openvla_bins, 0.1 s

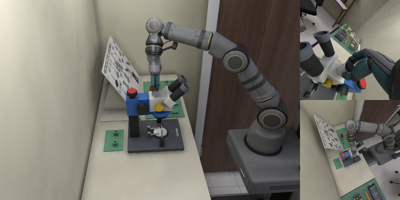R 22 -54 990, 1 82 57, -12 56 -82, 26, tips 13 19 104, 20 59 105, 5 58 105. Base. Camera 1597, -2 -82 -57

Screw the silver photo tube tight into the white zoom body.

128 129 128 129 154 145 35 128 128 128 128 128 128 128 128 128 128 128 128
